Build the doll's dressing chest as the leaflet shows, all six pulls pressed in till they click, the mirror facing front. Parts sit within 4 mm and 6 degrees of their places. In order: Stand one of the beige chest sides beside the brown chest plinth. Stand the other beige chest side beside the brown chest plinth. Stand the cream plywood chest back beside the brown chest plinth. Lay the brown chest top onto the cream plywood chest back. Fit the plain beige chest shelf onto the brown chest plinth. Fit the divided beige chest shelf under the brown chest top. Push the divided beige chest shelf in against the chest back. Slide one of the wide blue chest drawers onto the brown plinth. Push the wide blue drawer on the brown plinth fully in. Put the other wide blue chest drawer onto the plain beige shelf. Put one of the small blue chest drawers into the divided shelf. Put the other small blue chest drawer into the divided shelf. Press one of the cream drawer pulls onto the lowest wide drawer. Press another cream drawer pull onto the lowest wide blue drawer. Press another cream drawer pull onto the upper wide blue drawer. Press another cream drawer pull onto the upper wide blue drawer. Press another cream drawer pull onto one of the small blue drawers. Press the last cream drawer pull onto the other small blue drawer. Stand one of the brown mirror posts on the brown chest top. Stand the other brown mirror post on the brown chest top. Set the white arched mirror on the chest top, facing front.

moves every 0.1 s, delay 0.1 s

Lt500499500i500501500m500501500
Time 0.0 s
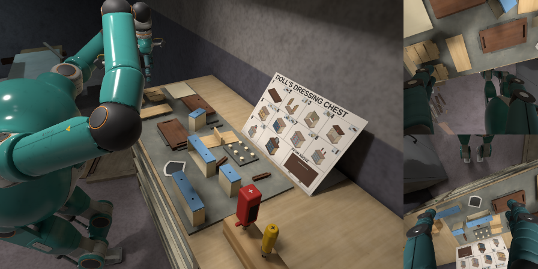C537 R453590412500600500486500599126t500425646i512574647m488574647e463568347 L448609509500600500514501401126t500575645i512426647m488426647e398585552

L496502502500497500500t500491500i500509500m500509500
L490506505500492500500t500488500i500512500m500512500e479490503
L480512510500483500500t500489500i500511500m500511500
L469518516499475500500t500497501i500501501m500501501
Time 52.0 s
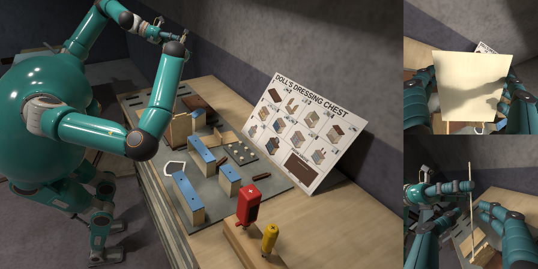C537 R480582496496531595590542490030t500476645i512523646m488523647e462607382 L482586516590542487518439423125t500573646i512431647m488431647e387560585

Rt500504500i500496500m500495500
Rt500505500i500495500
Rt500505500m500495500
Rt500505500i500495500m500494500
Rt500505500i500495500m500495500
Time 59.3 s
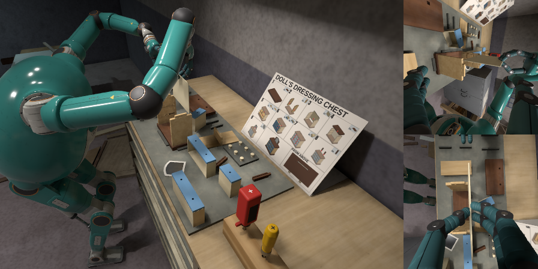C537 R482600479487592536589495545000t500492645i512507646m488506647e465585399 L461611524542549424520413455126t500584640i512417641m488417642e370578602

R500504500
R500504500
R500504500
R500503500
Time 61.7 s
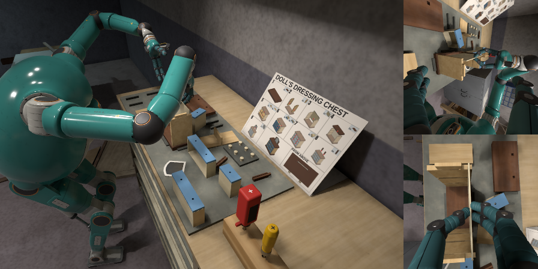C537 R482629480487592537589494545000t500492645i512507646m488506647e466601392 L461611524542549424520413455126t500584640i512417641m488417642e370578602

R500507500
R500506500e499499497
R500505500
R500503500
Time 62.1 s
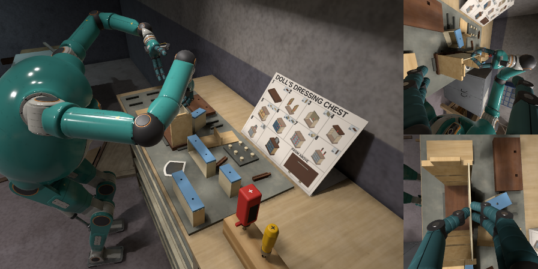C537 R482631480487592537589494545000t500492645i512507646m488506647e465602391 L461611524542549424520413455126t500584640i512417641m488417642e370577602

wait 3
Rt500510496i500493497m500492497
Rt500499500i500499500m500499500
Rt500498500i500501500m500501500
Rt500497500i500503500m500503500
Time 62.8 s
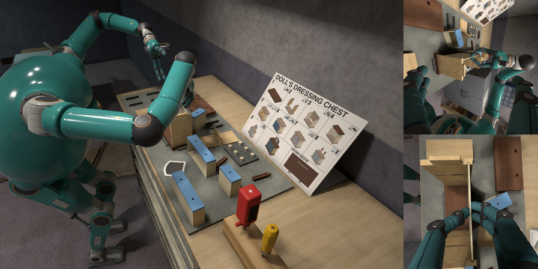C537 R482632480487592537589494545000t500490646i512508646m488507647e465602391 L461611524542549424520413455126t500584640i512417641m488417642e370577602

Rt500497500i500504500m500504500
Rt500493500i500508500m500510500
Rt500488500i500513500m500514500
hold
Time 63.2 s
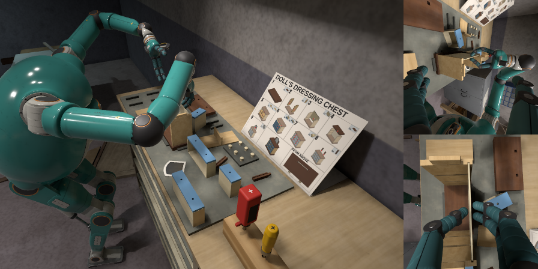C537 R482632480487592537589494545015t500483646i512515646m488516647e465602391 L461611524542549424520413455126t500584640i512417641m488417642e370577602

Rt500493500
hold
hold
hold
R500496498
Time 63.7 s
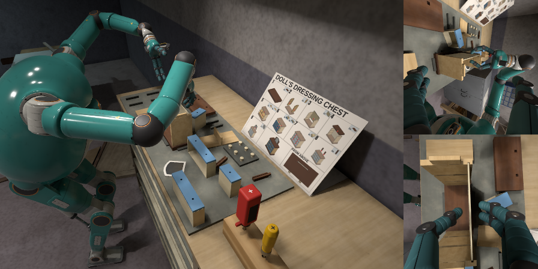C537 R482632480487592537589494545030t500476646i512523646m488523647e465602391 L461611524542549424520413455126t500584640i512417641m488417642e370577602

R501489496
R503481490500502500500
R505476480500506500500
R507479467499513500500
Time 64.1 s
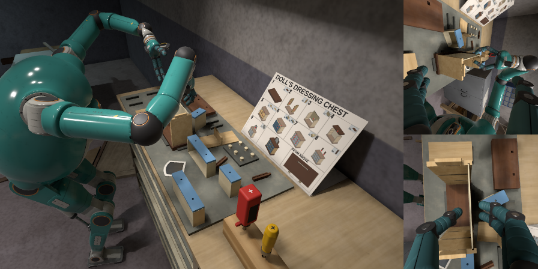C537 R483625475489592537591494541030t500476646i512523646m488523647e464599388 L461611524542549423520413455126t500584640i512417641m488417642e370577602

R509487454498522501500
R511495444498528501500
R513497437499532501500
R513496434499534501500e464488447
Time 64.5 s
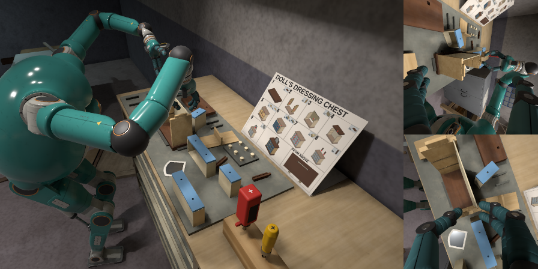C537 R488621452503593537600496503030t500476646i512523646m488523647e455595369 L461611524542549423520413455126t500584640i512417641m488417642e370577602

R512496435500534501500e461485453
R512497436502533501500e458485458
R513496437503532501500e456484463
R512497440503530500500
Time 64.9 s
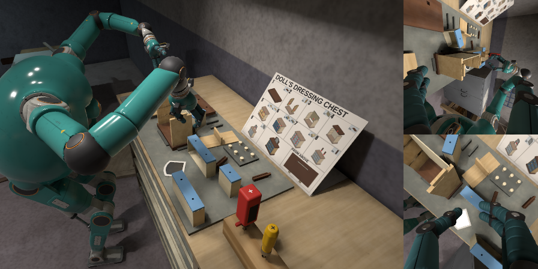C537 R494619425519592534589498455030t500476646i512523646m488523647e437588350 L461611524542549423520413455126t500584640i512417641m488417642e370577602

R511497445503528500500
R509497456503523500500
R506498470502515499500
R504499483501508499500
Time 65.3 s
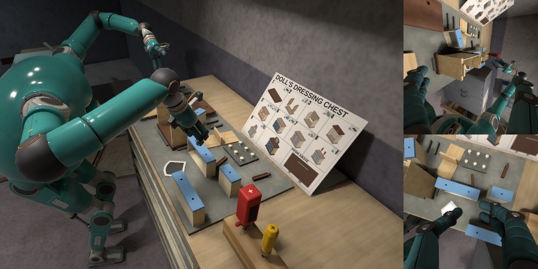C537 R498618406530591530570501428030t500476646i512523646m488523647e423583343 L461611524542549424520413455126t500584640i512417641m488417642e370577602

R502500493500504500500
hold
R500500501
hold
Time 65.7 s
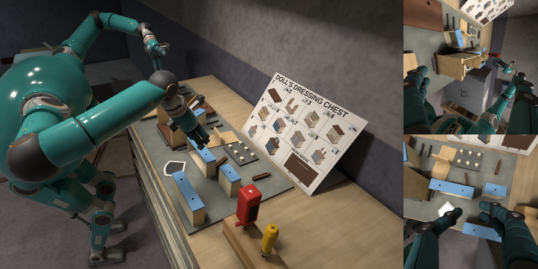C537 R498618404531591529567501426030t500476646i512523646m488523647e422582342 L461611524542549424520413455126t500584640i512417641m488417642e370577602

B500501505
B502502518
B505503536
B508504551
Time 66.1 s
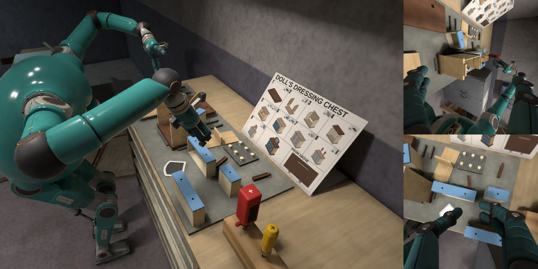C537 R502618412530590531571501429030t500476646i512523646m488523647e429582347 L458611530546549426522413456126t500584640i512417641m488417642e363577603

B509505559
B509506558
B507505550
B505503535
